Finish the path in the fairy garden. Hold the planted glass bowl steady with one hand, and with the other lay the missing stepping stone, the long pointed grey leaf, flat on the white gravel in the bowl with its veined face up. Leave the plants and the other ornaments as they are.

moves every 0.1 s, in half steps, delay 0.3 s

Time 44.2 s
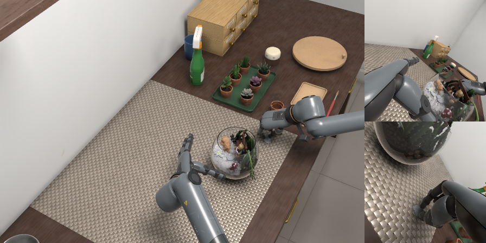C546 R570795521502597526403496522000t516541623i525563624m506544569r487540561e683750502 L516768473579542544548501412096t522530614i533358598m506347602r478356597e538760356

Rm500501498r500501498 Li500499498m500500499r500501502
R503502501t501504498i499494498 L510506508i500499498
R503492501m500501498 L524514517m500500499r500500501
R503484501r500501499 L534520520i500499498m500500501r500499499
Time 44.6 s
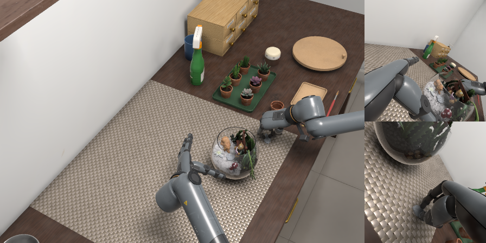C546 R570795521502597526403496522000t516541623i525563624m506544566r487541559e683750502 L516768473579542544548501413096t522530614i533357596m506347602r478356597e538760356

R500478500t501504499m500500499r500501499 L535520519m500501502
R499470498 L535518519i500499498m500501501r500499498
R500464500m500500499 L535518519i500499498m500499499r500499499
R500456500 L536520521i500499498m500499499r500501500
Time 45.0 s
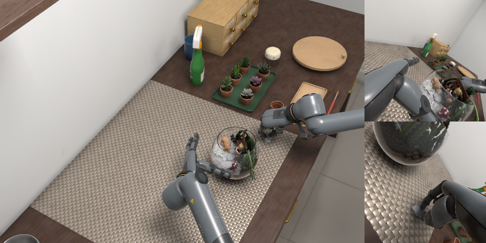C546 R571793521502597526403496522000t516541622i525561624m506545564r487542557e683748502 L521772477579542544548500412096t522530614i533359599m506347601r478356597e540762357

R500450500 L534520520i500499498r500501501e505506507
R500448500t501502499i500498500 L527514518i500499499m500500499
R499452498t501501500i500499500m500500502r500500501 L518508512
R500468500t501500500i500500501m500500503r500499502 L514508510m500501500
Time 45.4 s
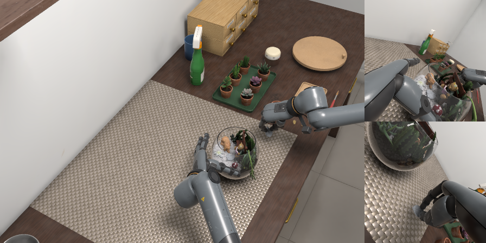C546 R570785521502597526403496522000t516541622i525561624m506545563r486543557e683745503 L528776481579542544548500413096t522530614i533361601m506347601r478356597e542765358

R500486500m500499504r500499503 L511506509t500502498
Rt500501500i500499500 L512508511i500499499m500501502
Rt500502500i500498499m500500502r500499502 L512508514t499501499m500501502
Rt500496501i500501500m500500504r500499504 L510508510i500499499
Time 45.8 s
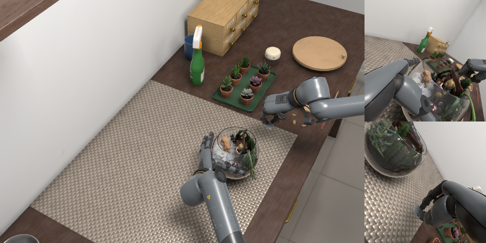C546 R570776521502597526403496522000t517541622i525561625m506544566r487542559e683740505 L532777484579542544548500412096t523531613i533360600m506348601r478356597e543765359

Rt500500501i500498501m500500507r500499507 Lt499500500i500499499m500499499
Li500499499
Ri500496500m500500504 Lt499500500i500499499
Ri500494500 Li500499499
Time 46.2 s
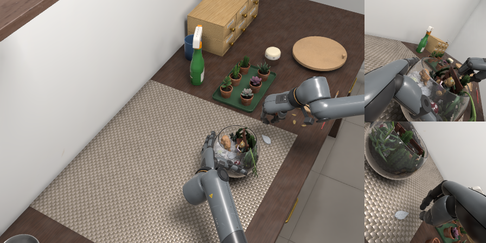C546 R570776521502597526403496522000t517540623i525561625m506544571r487541563e683740505 L534778485579542544548500412096t523534611i533359599m506348603r478356597e543766360

Ri500495500 Li500499499
Ri500495500 Lt499499501i500499499
Rt500502500i500497499
Rt500507498i499493497m500500498r500500498 L500500500t499498501i500499499
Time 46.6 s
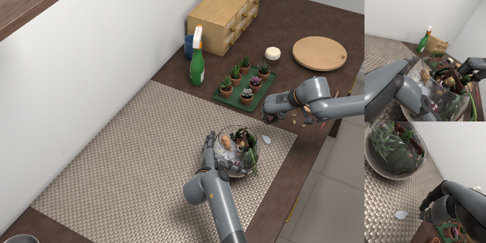C546 R570776521502597526403497522000t517542624i524556625m506544575r487541567e683740505 L534778485579542544548500412096t523534611i533357597m506347601r478356597e543766360

Rt501510497i499491496m500500497r500500497 Lt499498502
Rt501509497 Lt500497502i500499499
R501500502m500500497r500500497 Li500499499
Rm500500497r500500497 L499502503
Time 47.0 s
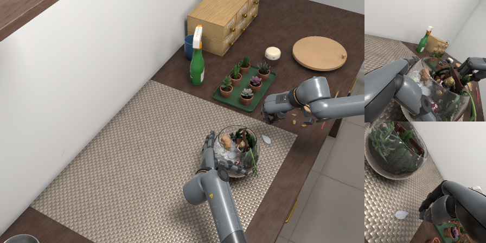C546 R570776521502597526403497522000t516543624i524553625m506544574r487541566e683740505 L534778485579542544548500412096t523534611i533357596m506347601r478356597e543766360

Rt501505498i499495498m500500497r500500497 Lt499501499i500499499
Rt501502499i500498499m500500497r500500497 Lt499501499i500499499
Rm500500497r500501498
Rm500500499r500501499 Li500499498
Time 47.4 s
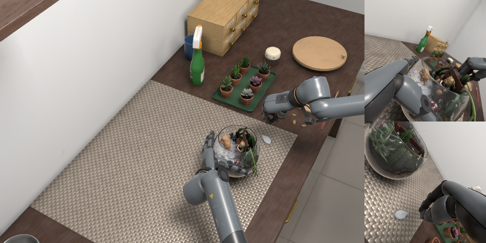C546 R571776521502597526403496522000t516543623i524553624m506544570r487541562e683740505 L534778485579542544548500412096t524532612i534356595m506347601r478356597e543766360

Rr500501501 Lt499500500
Rm500500501r500500501
Rm500500501 Li500499498
R500500500 Li500499498
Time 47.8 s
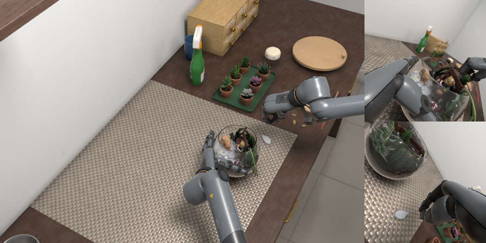C546 R571776521502597526403497522000t516543623i524553625m506544567r487542560e683740505 L534778485579542544548500412096t523534611i533356595m506347601r478356597e543766360

hold
Li500499498
hold
Li500499498
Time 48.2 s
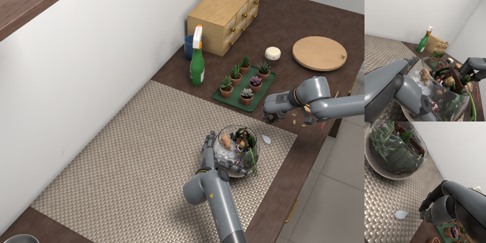C546 R570776521502597526403497522000t516543623i524553625m506544568r487541561e683740505 L534778485579542544548500413096t523534611i533357597m506347601r478356597e543766360

hold
hold
hold
hold
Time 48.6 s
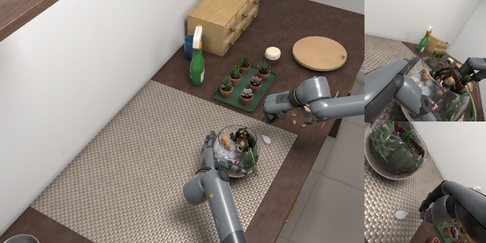C546 R570776521502597526403497522000t516543623i524553625m506544568r487541561e683740505 L534778485579542544549500413096t523534611i533358597m506347601r478356597e543766360

hold
hold
hold
hold
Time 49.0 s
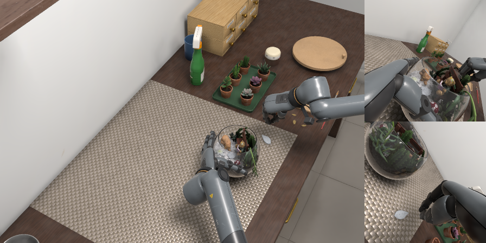C546 R570776521502597526403497522000t516543623i524553625m506544568r487541561e683740505 L534778485579542544549500413096t523534611i533358597m506347601r478356597e543766360

hold
hold
hold
hold
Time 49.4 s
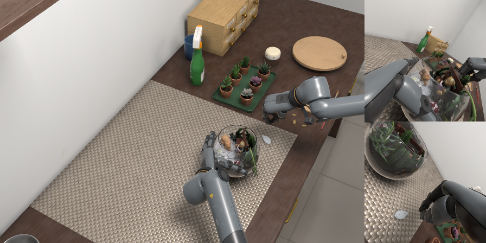C546 R570776521502597526403497522000t516543623i524553625m506544568r487541561e683740505 L534778485579542544549500413096t523534611i533358597m506347601r478356597e543766360

hold
hold
hold
hold
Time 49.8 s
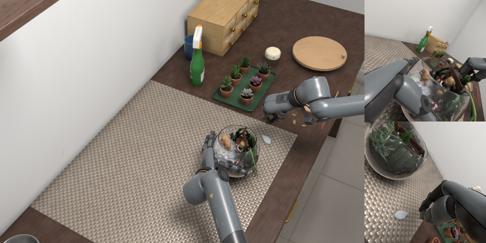C546 R570776521502597526403497522000t516543623i524553625m506544568r487541561e683740505 L534778485579542544549500413096t523534611i533358597m506347601r478356597e543766360

hold
hold
hold
hold
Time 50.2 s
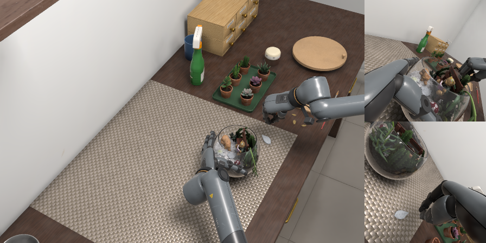C546 R570776521502597526403497522000t516543623i524553625m506544568r487541561e683740505 L534778485579542544549500413096t523534611i533358597m506347601r478356597e543766360

hold
hold
hold
hold
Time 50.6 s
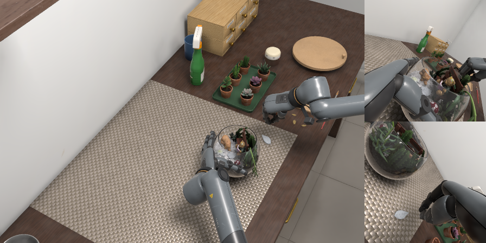C546 R570776521502597526403497522000t516543623i524553625m506544568r487541561e683740505 L534778485579542544549500413096t523534611i533358597m506347601r478356597e543766360

hold
R500504500500494500500
R499508498500484500500t500498499i500502500m500500501r500500501
R499512498500476500500t500487500i501511501m500500504r500499504
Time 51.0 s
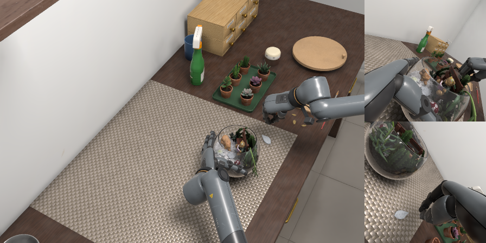C546 R570776521502597526403497522000t516543623i524553625m506544568r487541561e683740505 L534778485579542544549500413096t523534611i533358597m506347601r478356597e543766360

R499516498500472500500t501481500i502519501m500500506r500499505
R498516497500470500500t500479501i501518501r500499505
R499518496500468500500i501511500m500500503
R499518496500468500500t500493500
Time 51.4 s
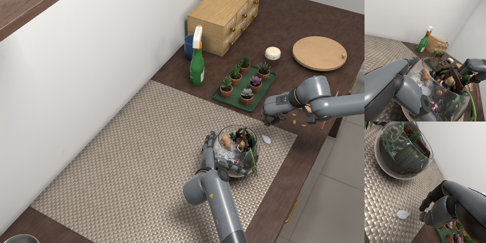C546 R570778521499597526401497509000t516537623i525559625m506544571r487541563e684740504 L534778485579542544549500413096t523534611i533358597m506347601r478356597e543766360

R498516497498468501500i500500499
R499516498498468501500t501500500
R499516498500470500500
R499514498500474500500
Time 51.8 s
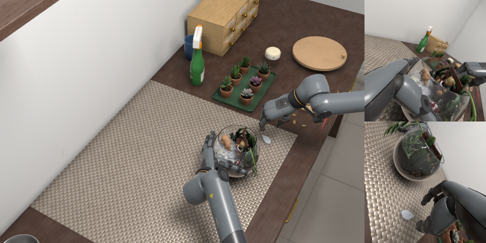C546 R570783520492597525402497483022t516520623i526573625m506544575r487540567e685738504 L534778485579542544549500413096t523534611i533358597m506347601r478356597e543766360

R499510498500480500500
R500506500500490500500
R500502500
hold
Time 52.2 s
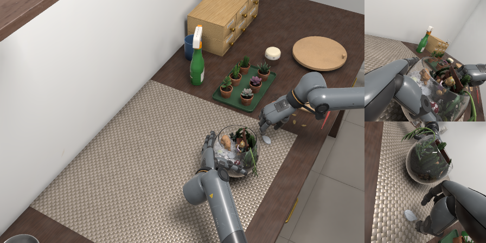C546 R569785519488597523406496465022t517520624i526573625m506544575r487540567e685739504 L534778485579542544549500413096t523534611i533358597m506347601r478356597e543766360

hold
hold
hold
hold
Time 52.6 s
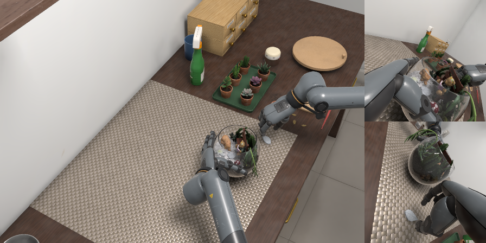C546 R569786519487597523407496463022t517520624i526573625m506544575r487540567e684739504 L534778485579542544548500413096t523534611i533358597m506347601r478356597e543766360

hold
hold
hold
R501514502500498500500
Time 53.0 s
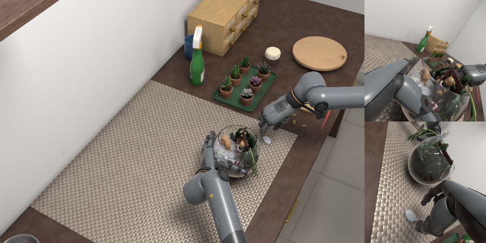C546 R569786519487597523407496463022t517520624i526573625m506544575r487540567e684739504 L534778485579542544548500413096t523534611i533358597m506347601r478356597e543766360

R502528503
R501534504500498500500
R499532503
R500526500
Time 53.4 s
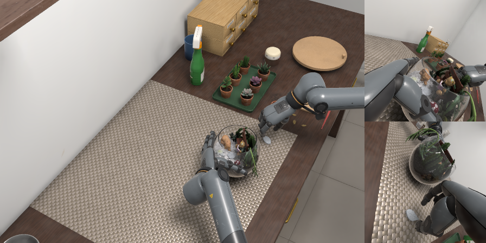C546 R569788519487597522408496462022t517520624i526573625m506544575r487540567e684740504 L534778485579542544548500413096t523534611i533358597m506347601r478356597e543766360

R502520499
R500516500
R498514501
R498510501
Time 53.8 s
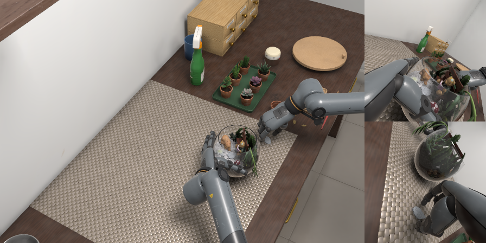C546 R569794519487597522408496461022t517520624i526573625m506544575r487540567e684743504 L534778485579542544548500413096t523534611i533358597m506347601r478356597e543766360

Rt500501500
R501508502t500505500i500497500m500500499r500500499
Rt501510499i500493499m500500497r500500497
Rt501511498i499491498
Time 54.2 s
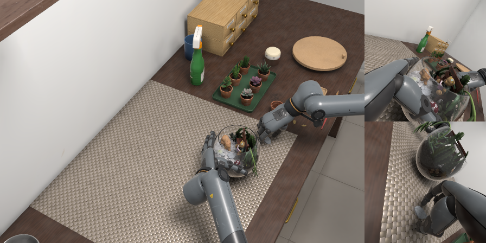C546 R569795519487596523408496461022t517520624i526572624m506544575r487540567e684744503 L534778485579542544548500413096t523534611i533357597m506347601r478356597e543766360

Rt501507499i500493499m500500497r500500497
Ri500496500m500500497r500500497
Rt500502500m500500497r500500497
Rt500502500i500498500m500500497r500500497
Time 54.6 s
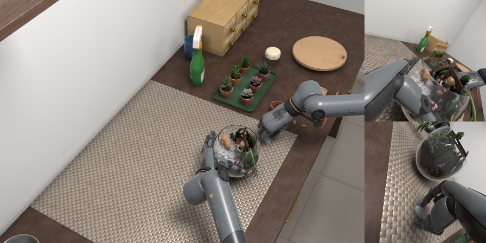C546 R569796520487596523408496461010t517528622i525566623m506544572r487540564e684744503 L534778485579542544548500413096t523534611i533357597m506347601r478356597e543766360

Rt500502500i500498500m500500497r500500497
Rt500503500i500497500m500500497
Rm500500497r500501498
Rm500501498
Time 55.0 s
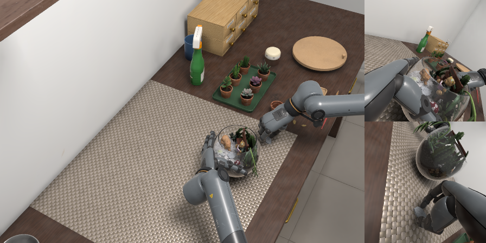C546 R569796520486596523408496461007t517530622i525564624m506544568r487540561e684744503 L534778485579542544548500413096t523534611i533357597m506347601r478356597e543766360

Rt500503499i499496499r500501499
R503508501r500501499
hold
Rr500501500
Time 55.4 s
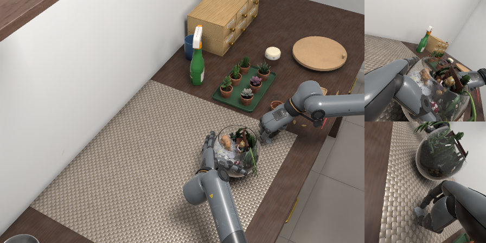C546 R569795520486596523408496461005t517532623i525563624m506544565r487541558e684744503 L534778485579542544548500413096t523534611i533357597m506347601r478356597e543766360

hold
hold
hold
hold
